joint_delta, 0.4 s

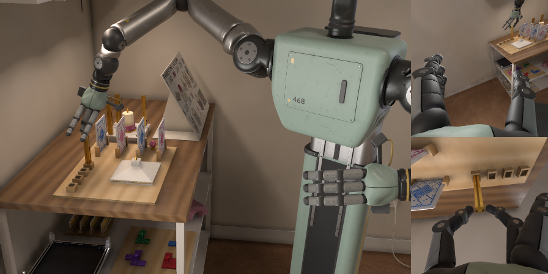R joints 22 119 -48 106 -48 4 64, 356 -696 976, 23 -25 -94, 84 54 6, 23, tips 0 -21 145, 23 100 131, 0 20 147, -23 102 130. L joints -4 56 15 134 -49 21 136, 442 143 1118, 34 -92 -17, -90 -27 -35, 126, tips 0 76 145, 23 -74 147, 0 -74 147, -23 -74 147. Torso joints 726. Base. Camera 1161 422 1536, -73 -56 -40, -62 79 2

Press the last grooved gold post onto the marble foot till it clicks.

R499495494499506494499477t500504500i500503497m500494500r500500500 B500500500
